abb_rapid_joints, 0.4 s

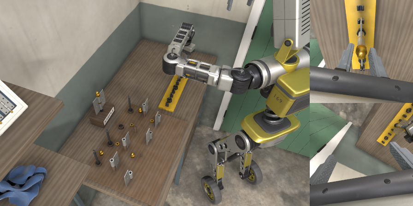R joints 151 -1 -126 60 -23 101 -134, 404 -5 477, 0 0 -100, 0 100 0, 110. L joints 89 47 -88 93 -91 91 165, 482 236 151, 0 0 -100, 87 50 0, 31. Torso joints 426. Base. Camera -488 846 1082, 59 -26 -76, -40 -92 0
T_ROB_R: MoveAbsJ [151.0,-0.9,-125.7,59.8,-23.1,100.7,-133.8], vmax, fine, tool0;
T_ROB_R: g_MoveTo 110.0;
T_ROB_L: MoveAbsJ [88.8,47.2,-88.4,92.9,-90.9,90.9,165.4], vmax, fine, tool0;
T_ROB_L: g_MoveTo 30.7;
Set_torso [426.2];
Set_base [0.0,0.0,0.0];

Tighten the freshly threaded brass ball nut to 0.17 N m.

T_ROB_L: MoveAbsJ [88.7,47.2,-88.3,92.9,-90.9,90.9,165.5], vmax, fine, tool0;
T_ROB_L: g_MoveTo 0.0;
